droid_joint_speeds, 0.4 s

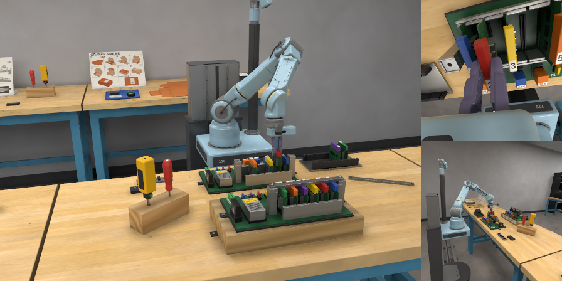R joints -60 45 -74 116 43 61 122, 526 73 124, 20 -1 -98, -3 -100 0, 11. Torso joints 517. Base. Camera 1901 -507 686, -92 22 -33, 24 97 -2

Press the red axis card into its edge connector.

[0.06, 0.06, 0.09, 0.05, 0.16, -0.09, -0.08, 1.00, 0.000, 0.000, 0.000, 0.000]
